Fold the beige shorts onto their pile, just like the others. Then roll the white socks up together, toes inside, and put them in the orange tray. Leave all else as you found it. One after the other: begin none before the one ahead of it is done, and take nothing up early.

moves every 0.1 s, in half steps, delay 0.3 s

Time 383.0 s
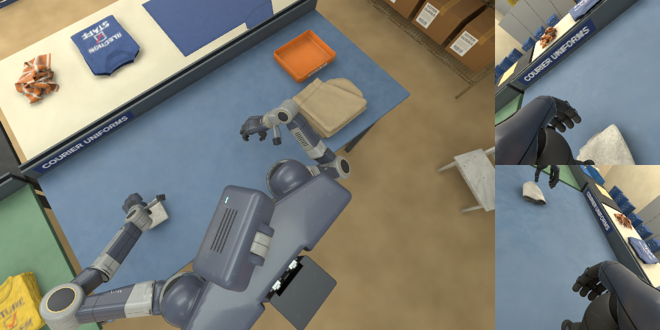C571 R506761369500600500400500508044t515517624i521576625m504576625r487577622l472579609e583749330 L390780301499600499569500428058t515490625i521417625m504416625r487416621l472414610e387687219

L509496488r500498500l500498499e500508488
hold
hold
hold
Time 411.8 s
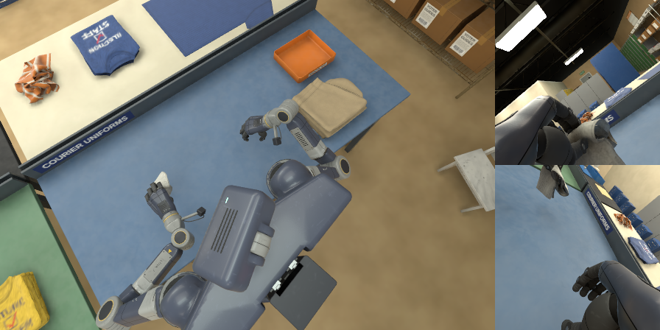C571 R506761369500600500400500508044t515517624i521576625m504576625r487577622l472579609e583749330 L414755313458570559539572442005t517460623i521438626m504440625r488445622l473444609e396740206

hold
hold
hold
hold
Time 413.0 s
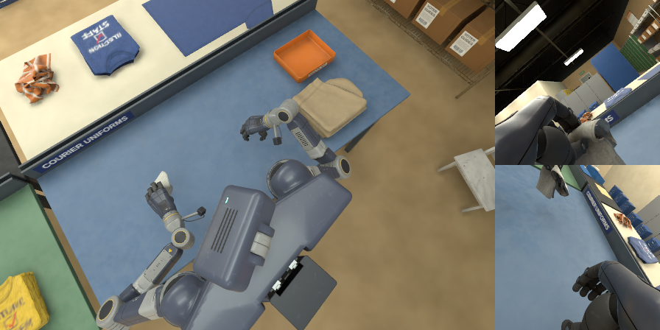C571 R506761370500600500400500508044t515517624i521576625m504576625r487577622l472579609e585749330 L415755314459570559539572443005t517460623i521438626m504440625r488445622l473444609e397740207

B498462488
B497457487
B497452485
B496447484
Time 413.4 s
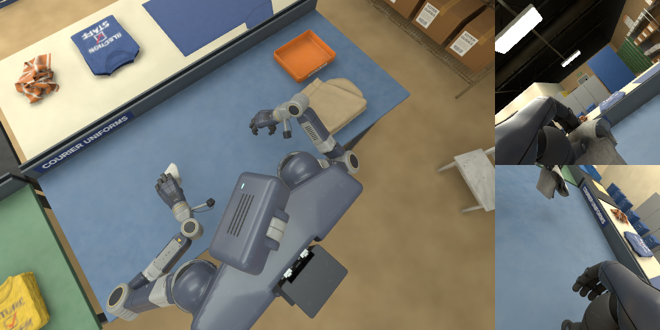C571 R519761379500600500401500511044t515517624i521576625m504576625r487577622l472579609e598749339 L426755326460570559537572441005t517460623i521438626m504440625r488445622l473444609e406740222

B496443482
B496440481
B495437481
B495435480
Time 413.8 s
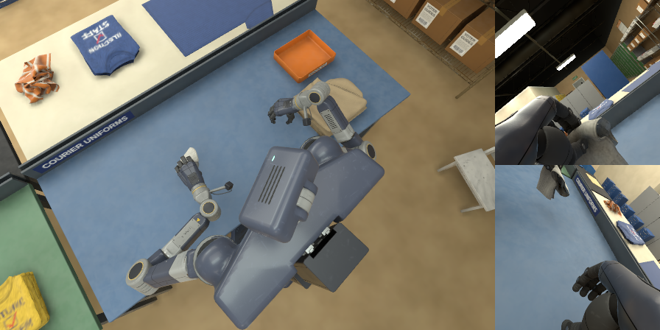C571 R541761394500600500401500515044t515517624i521576625m504576625r487577622l472579609e619749350 L446755345463570561535571439005t518460623i521438626m504440625r488445622l473444609e422740243

B495433479
B495432479
B495431479
B495431478
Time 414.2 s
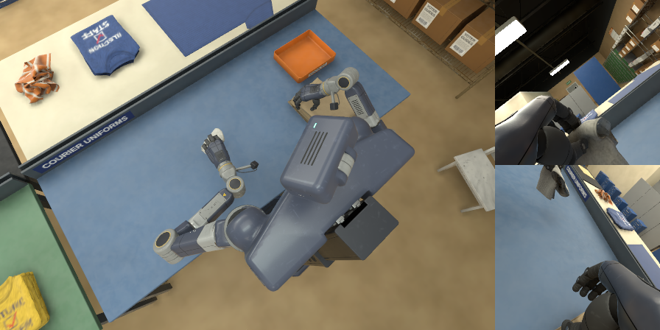C571 R567761409500600500402500521044t515517624i521576625m504576625r487577622l472579609e639749359 L469755365466570563531571437005t518460623i521438626m504440625r488445622l473444609e437740261

B495431479
B495433479
B495435480
B495437480
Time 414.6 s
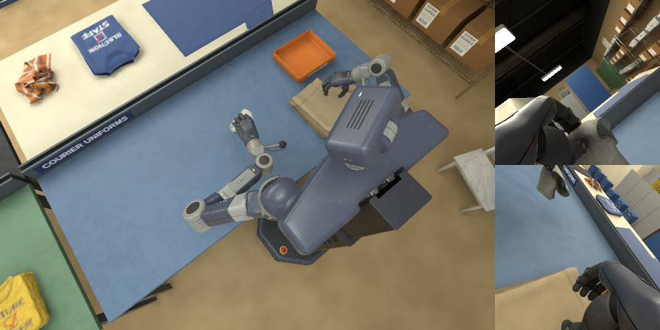C571 R599761425500600500404500527044t515517624i521576625m504576625r487577622l472579609e668749371 L499755388470570565527571435005t518460623i521438626m504440625r488445622l473444609e460740287

B495439481
B496443483
B496447484
B497452485
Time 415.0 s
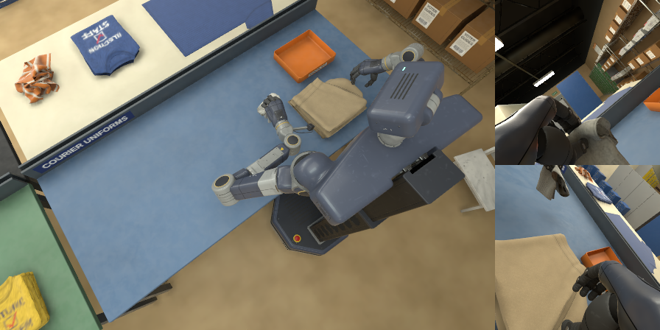C571 R635761441500600500406500534044t515517624i521576625m504576625r487577622l472579609e703749383 L532755411475570567522571434005t518460623i521438626m504440625r488445622l473444609e489740315

B497457486
B497462488
B498467490
B499473492
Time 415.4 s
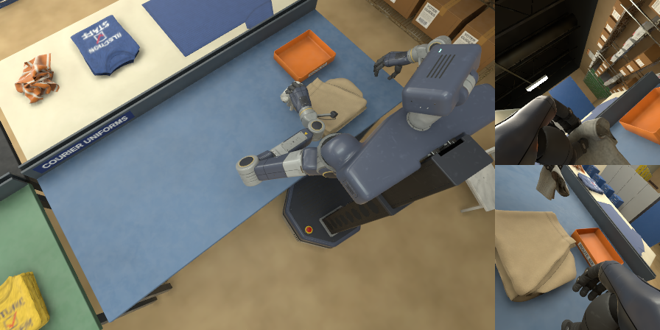C571 R661762450500600500408500538044t515517624i521576625m504576625r487577622l472579609e725749389 L557755425478570568519571433005t518460623i521438626m504440625r488445622l473444609e508740330

B499480494
B499486496
B499492498
hold
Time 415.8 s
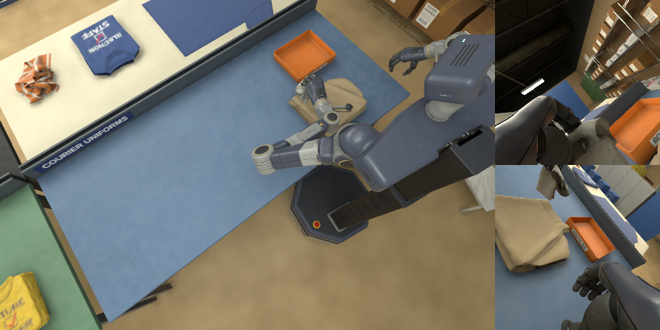C571 R676762455500600500409500541044t515517624i521576625m504576625r487577622l472579609e737749392 L571755433480570569517571432005t518460623i521438626m504440625r488445622l473444609e519740339

hold
hold
hold
hold
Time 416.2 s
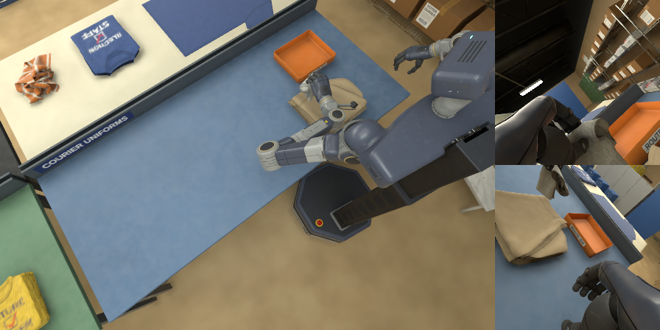C571 R680761456500600500409500541044t515517624i521576625m504576625r487577622l472579609e739749392 L574755434481570569517571432005t518460623i521438626m504440625r488445622l473444609e521740340

hold
hold
hold
hold
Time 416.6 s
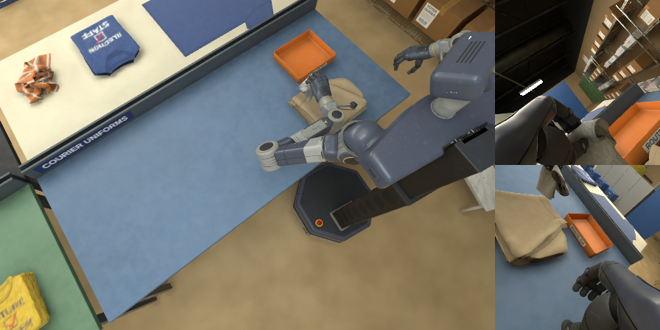C571 R679761456500600500409500541044t515517624i521576625m504576625r487577622l472579609e739749392 L574755434481570569517571432005t518460623i521438626m504440625r488445622l473444609e520740340

hold
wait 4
L502498511
L502498527
L504500535500498500500
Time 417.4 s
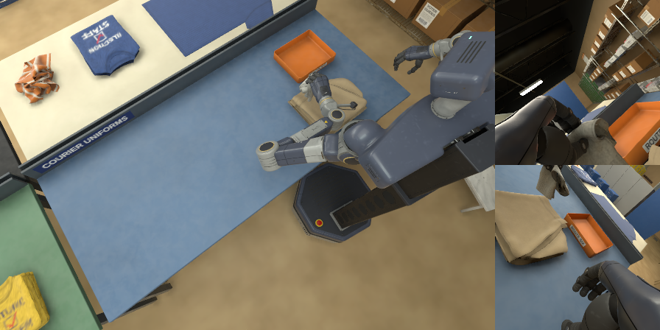C571 R679761456500600500409500541044t515517624i521576625m504576625r487577622l472579609e739749392 L574755434481570569517572432005t518460623i521438626m504440625r488445622l473444609e520740340

L504500539
L505500541
L505498544e510502541
L504498546502498499500e511500542
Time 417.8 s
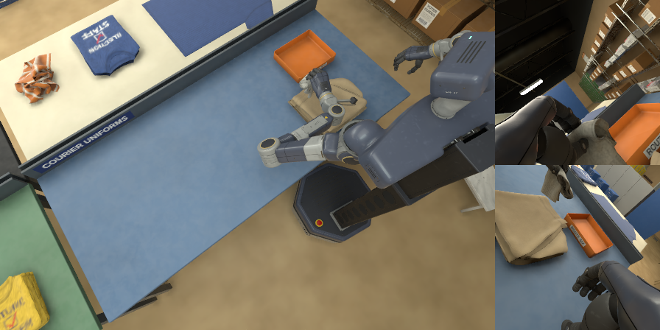C571 R679761456500600500409500541044t515517624i521576625m504576625r487577622l472579609e739749392 L575755442480570568518571432005t518460623i521438626m504440625r488445622l473444609e523742347

L502498550
L503498552503498501500
L502498555501498502500
L503500556500498500500e516496546
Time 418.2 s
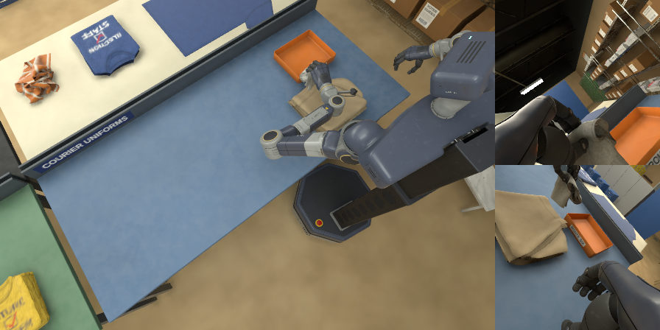C571 R679761456500600500409500541044t515517624i521576625m504576625r487577622l472579609e739749392 L576755453480570568519571432005t518460623i521438626m504440625r488445622l473444609e525743355

L501500557502498499500e518492547
L501500557502496499500e519492544
L499498558e521492543
L499500561501498502500e521492543
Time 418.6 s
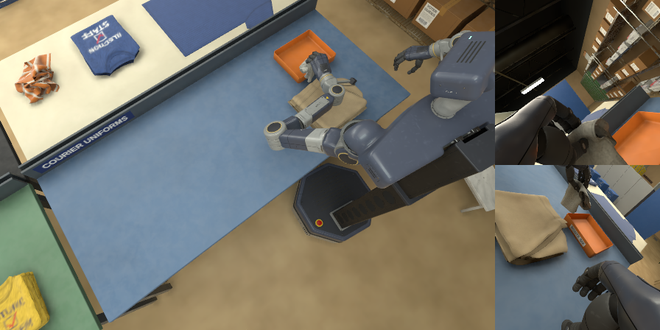C571 R679761456500600500409500541044t515517624i521576625m504576625r487577622l472579609e739749392 L576755466478570568520571433005t518460623i521438626m504440625r488445622l473444609e529742365

L498504564501498502500e524490544
L498506564500496500500e528490544
L498510564502496499500e530492543
L497514562e530494540
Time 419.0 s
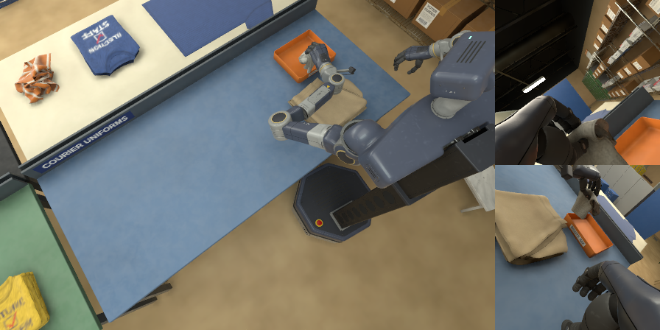C571 R679761456500600500409500541044t515517624i521576625m504576625r487577622l472579609e739749392 L576756480476570568521572433005t518460623i521438626m504440625r488445622l473444609e534740375

L495516559501496502500e533494536
L495520554e535494535
L496520549e532496530
L495522542502498499500e529498525
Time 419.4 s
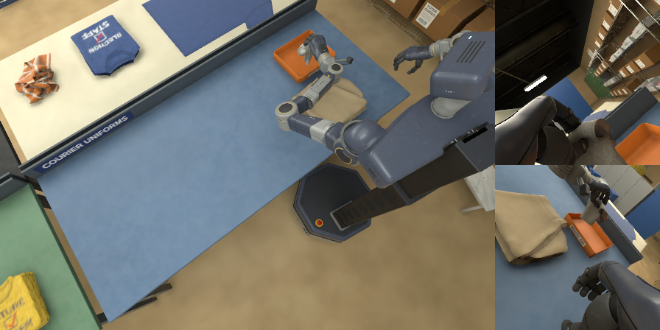C571 R679761456500600500409500541044t515517624i521576625m504576625r487577622l472579609e739749392 L576759493475570567523572434005t518460623i521438626m504440625r488445622l473444609e539739382

L493522536
L495526531500500500500
L495528526
L496532521497500499500
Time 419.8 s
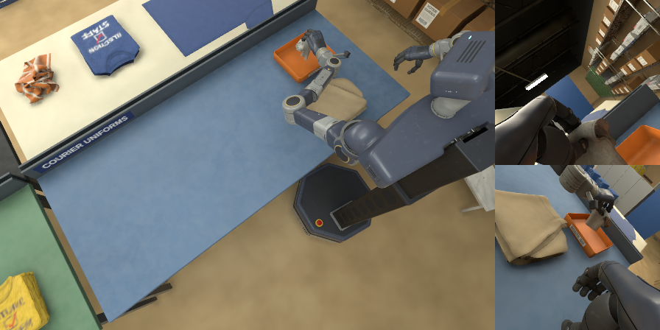C571 R679761456500600500409500541044t515517624i521576625m504576625r487577622l472579609e739749392 L575764504474570567524572434005t518460623i521438626m505440625r488445622l473444609e546738389

L496534516496500498500
L496534514
L496530509497500499500
L498518504
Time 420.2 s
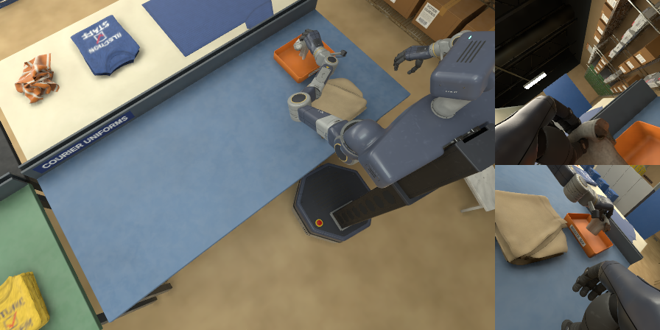C571 R679761456500600500409500541044t515517624i521576625m504576625r487577622l472579609e739749392 L574772510474571565525570433005t518460623i521438626m505440625r488445622l473444609e553739393

hold
hold
hold
hold
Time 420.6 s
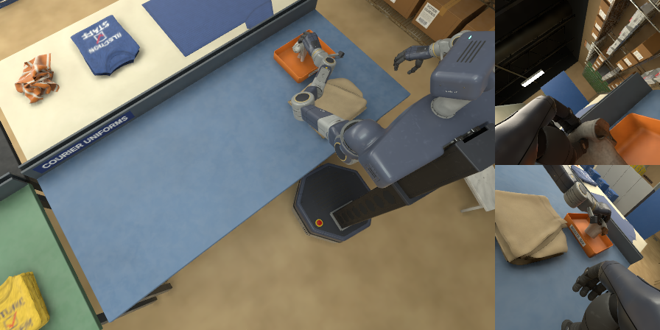C571 R679761456500600500409500541044t515517624i521576625m504576625r487577622l472579609e739749392 L574776512474572564525569432005t518460623i521438626m505440625r488445622l473444609e556740394

hold
L499496498
hold
hold
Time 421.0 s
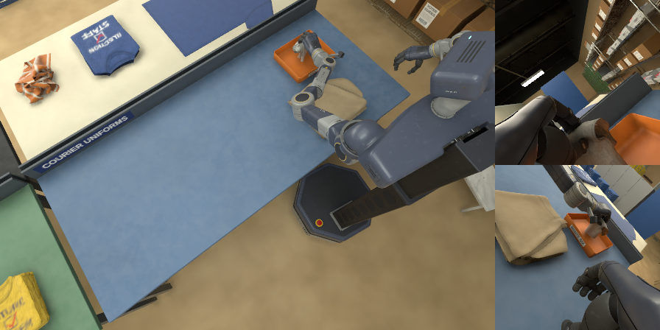C571 R679761456500600500409500541044t515517624i521576625m504576625r487577622l472579609e739749392 L574776512474572564525569432005t518460623i521438626m505440625r488445622l473444609e556740394

hold
hold
hold
hold
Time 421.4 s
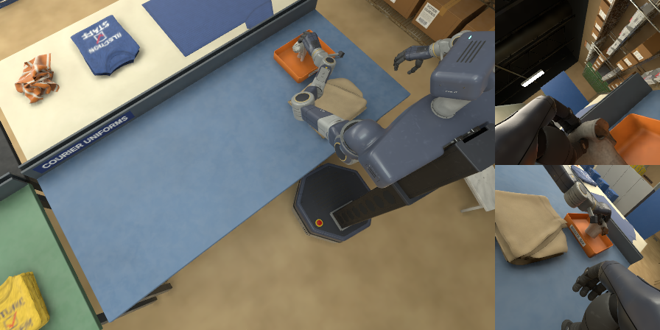C571 R679761456500600500409500541044t515517624i521576625m504576625r487577622l472579609e739749392 L574776512474572564525569432005t518460623i521438626m505440625r488445622l473444609e556739394

hold
hold
hold
hold
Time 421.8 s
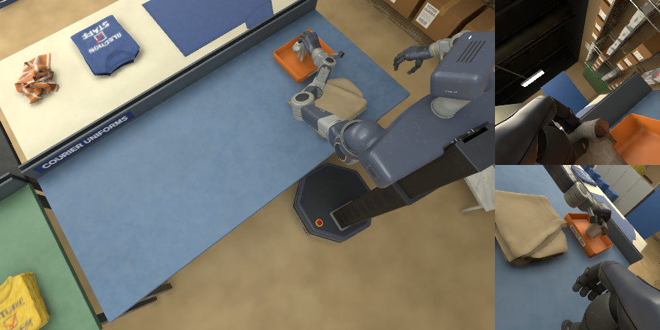C571 R679761456500600500409500541044t515517624i521576625m504576625r487577622l472579609e739749392 L574776512474572564525569432005t518460623i521438626m505440625r488445622l473444609e556739394

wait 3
L501504495
L500508493
L501512490
L501512490e500500500
L504512486
L504512484
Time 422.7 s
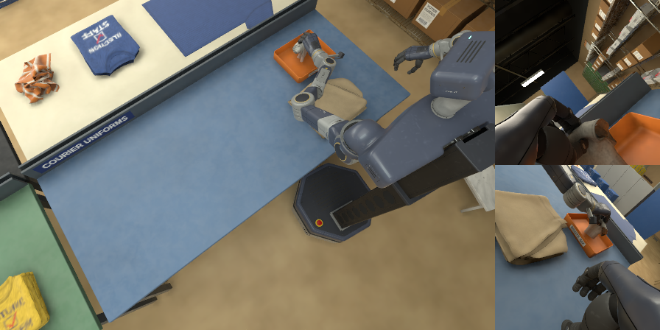C571 R679761456500600500409500541044t515517624i521576625m504576625r487577622l472579609e739749392 L574777512474572564525569432005t518460623i521438626m505440625r488445622l473444609e556740393

L505512481
L507510480497500499500
L507510480
L507512480497500499500
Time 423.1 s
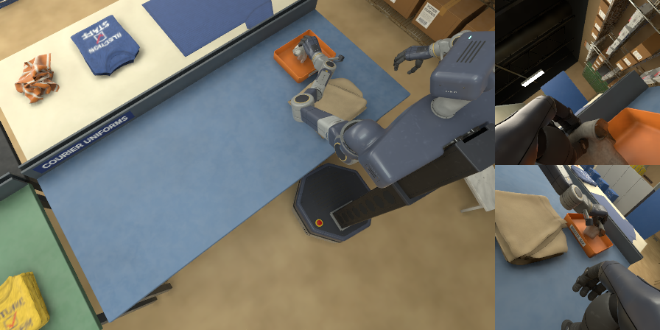C571 R679761456500600500409500541044t515517624i521576625m504576625r487577622l472579609e739749392 L575780509474572564525569432005t518460623i521438626m505440625r488445622l473444609e555741393

L506514483495500499500
L504514486492500498500
L502512487491500496500
L503510489490500494500
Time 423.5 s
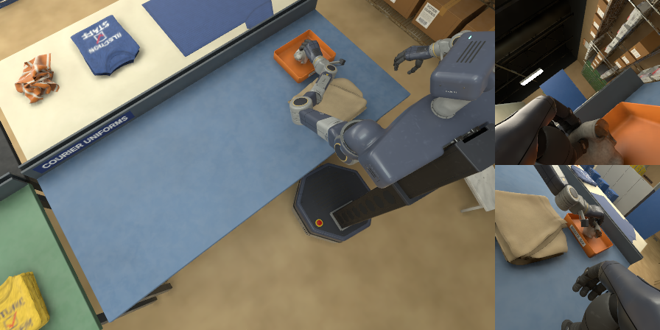C571 R679761456500600500409500541044t515517624i521576625m504576625r487577622l472579609e739749392 L576784505475574562525567430005t518460623i521439626m505440625r488445622l473444609e554744390

L502510492490500494500
L501508495491500496500
L501504495
hold
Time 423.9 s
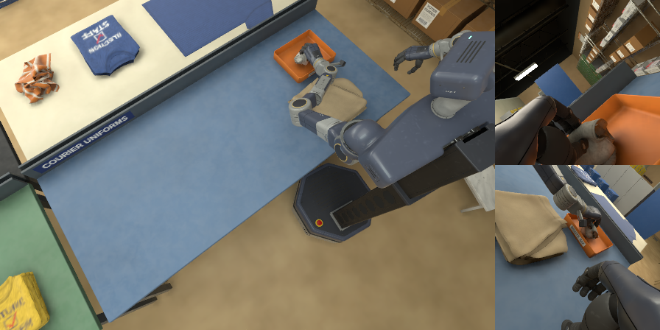C571 R679761456500600500409500541044t515517624i521576625m504576625r487577622l472579609e739749392 L577787503477579557527561426005t518460623i521439626m505440625r488445622l473444609e554744390

hold
hold
L499498498
hold
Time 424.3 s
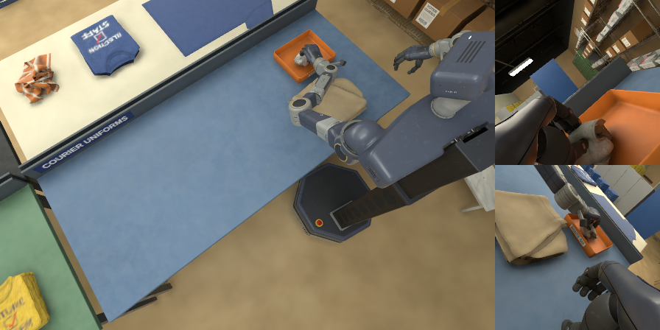C571 R679761456500600500409500541044t515517624i521576625m504576625r487577622l472579609e739749392 L578788502478581554528558424005t518460623i521439626m505440625r488445622l473444609e554744390

L497494499
L497486502503500501500
L496480505506500503500
L495478507508500502500
L494478510508502502500e501488509
L494476513509502504500
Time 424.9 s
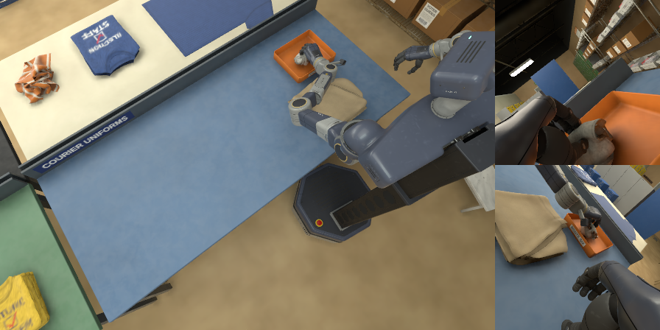C571 R679761456500600500409500541044t515517624i521576625m504576625r487577622l472579609e739749392 L577786503477580556527560425005t518460623i521439626m505440625r488445622l473444609e553743390

L493474516509500504500
L490474518508500502500
L489476520508500502500
L490478522509500504500
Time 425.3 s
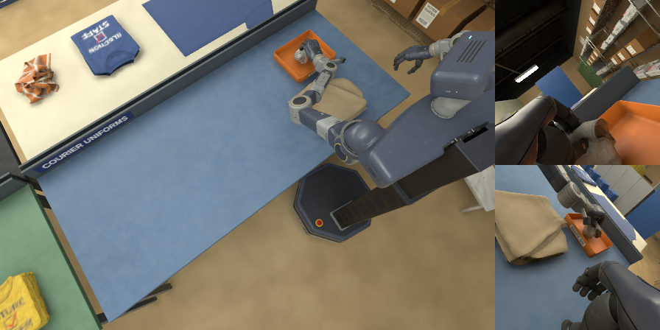C571 R679761456500600500409500541044t515517624i521576625m504576625r487577622l472579609e739749392 L576782506476576560526565428005t518460623i521439626m505440625r488445622l473444609e553742391

L490480522507500505500
L488484523506500503500
L488490523505500501500
L489498520505500501500
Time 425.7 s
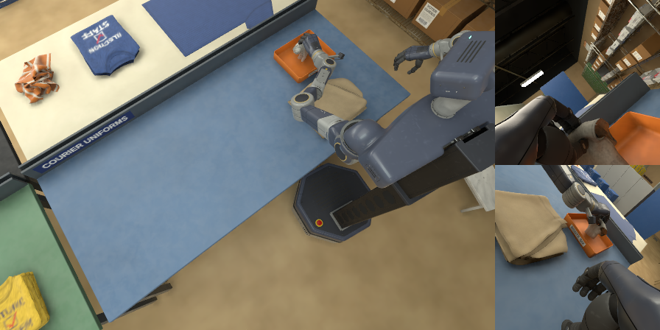C571 R679761456500600500409500541044t515517624i521576625m504576625r487577622l472579609e739749392 L573776513474571565524570433005t518460623i521439626m505440625r488445622l473444609e556739394

L491502517
L492504514503500501500
L494502510
hold
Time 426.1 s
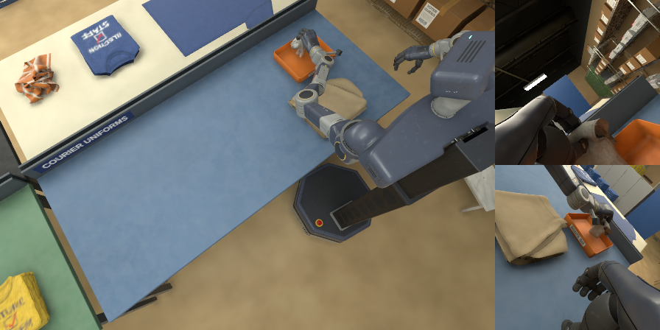C571 R679761456500600500409500541044t515517624i521576625m504576625r487577622l472579609e739749392 L571776518474569567523572435005t518460623i521439626m505440625r488445622l473444609e560738397

hold
hold
hold
hold
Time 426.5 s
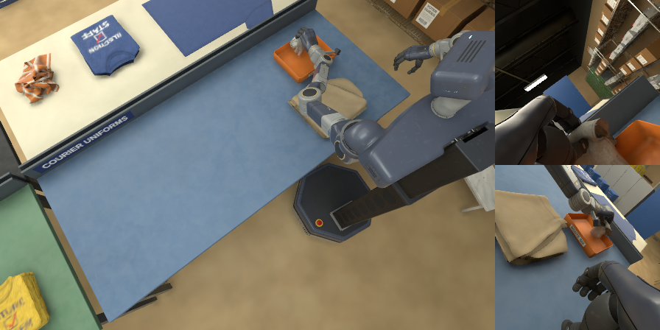C571 R679761456500600500409500541044t515517624i521576625m504576625r487577622l472579609e739749392 L571776520473569568523573435005t518460623i521439626m505440625r488445622l473444609e562738398

hold
hold
hold
hold
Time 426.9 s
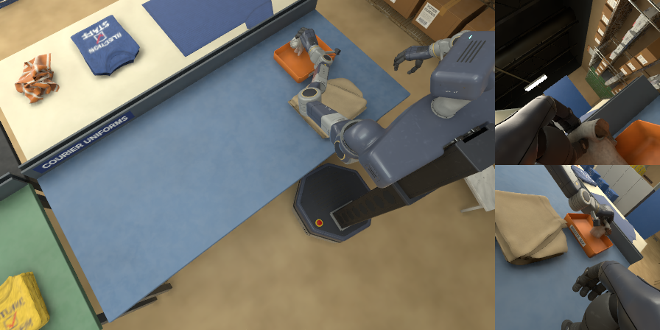C571 R679761456500600500409500541044t515517624i521576625m504576625r487577622l472579609e739749392 L571776520473569568523573435005t518460623i521439626m505440625r488445622l473444609e562738398

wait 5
L499500498
L499506498502500499500
L500510496
L501510495503498501500
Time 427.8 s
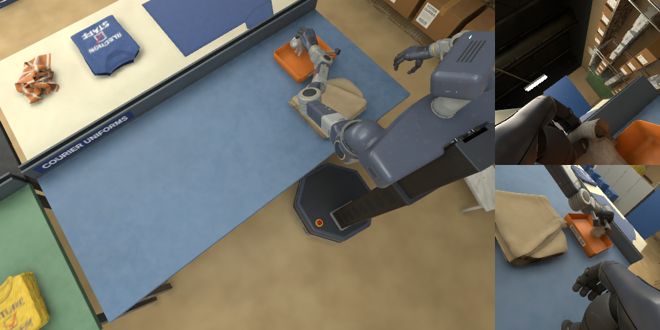C571 R679761456500600500409500541044t515517624i521576625m504576625r487577622l472579609e739749392 L571776520473569568523573435005t518460623i521439626m505440625r488445622l473444609e562738398

L501508495
L502508492500500500500
L501506490
L502504487
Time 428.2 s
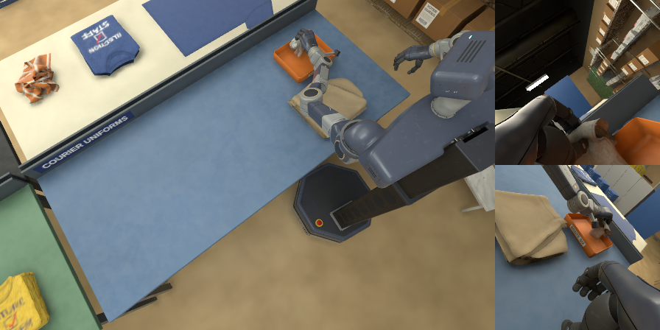C571 R679761456500600500409500541044t515517624i521576625m504576625r487577622l472579609e739749392 L571779520473568568524574437005t518460623i521439626m505440625r488445622l473444609e564738398

L503502489
L503502489497500499500
L504500486
L503500485
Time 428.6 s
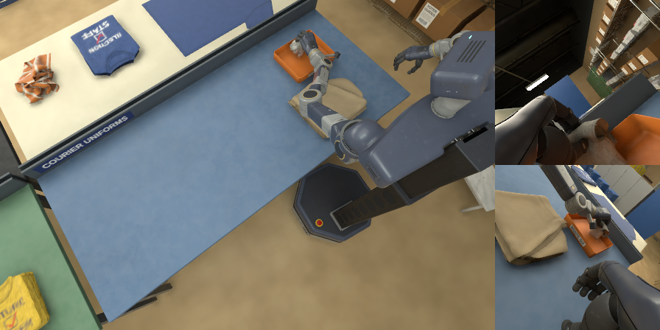C571 R679761456500600500409500541044t515517624i521576625m504576625r487577622l472579609e739749392 L571780518473568568524573436005t518460623i521439626m505440625r488445622l473444609e563740397

L504500486
L504500486499500498500
L502500487
L502500487497500499500e493496500
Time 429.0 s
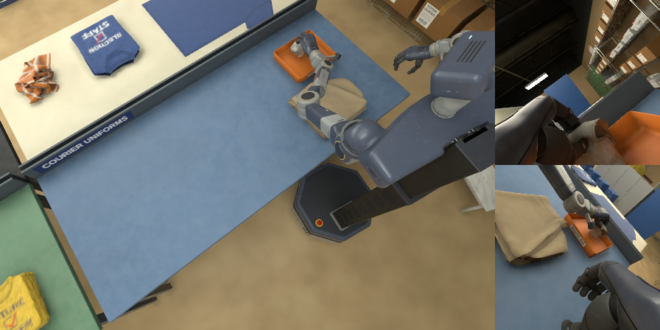C571 R679761456500600500409500541044t515517624i521576625m504576625r487577622l472579609e739749392 L572781515473569567524572435005t518460623i521439626m505440625r488445622l473444609e561741395

L505500488
L505500488
L502502487497500499500
L502502487
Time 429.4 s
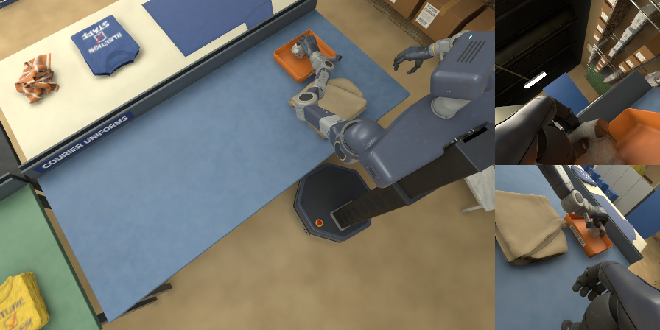C571 R679761456500600500409500541044t515517624i521576625m504576625r487577622l472579609e739749392 L573781513474570566524571434005t518460623i521439626m505440625r488445622l473444609e559741394

L502502487497500499500
L505502488497500499500
L503502489496500498500
L503504489496500498500
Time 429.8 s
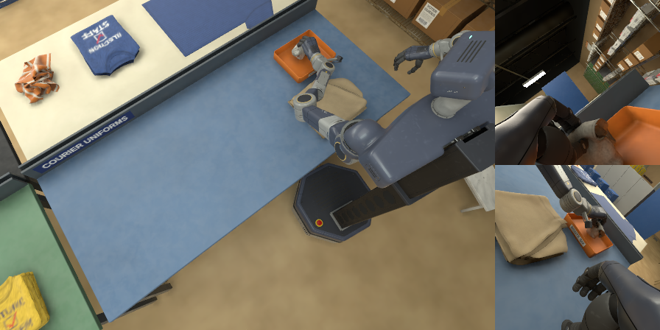C571 R679761456500600500409500541044t515517624i521576625m504576625r487577622l472579609e739749392 L574782511474572565525570433005t518460623i521439626m505440625r488445622l473444609e557742393

L501504490496500498500
L503504489496500498500
L503504489496500500500
L503506489496500500500
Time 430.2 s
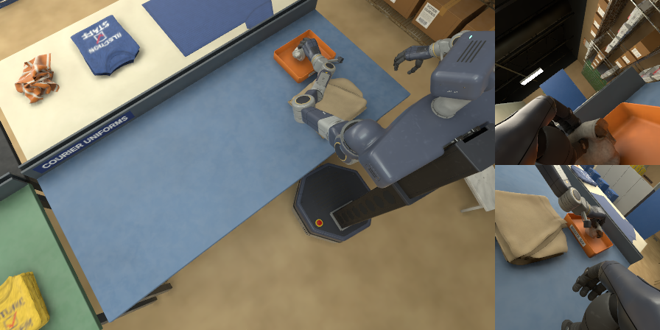C571 R679761456500600500409500541044t515517624i521576625m504576625r487577622l472579609e739749392 L575783509475574563526568431005t518460623i521439626m505440625r488445622l473444609e557742392

L501506490496500498500
L501506490495500496500
L501504490494500497500
L501504490495500499500
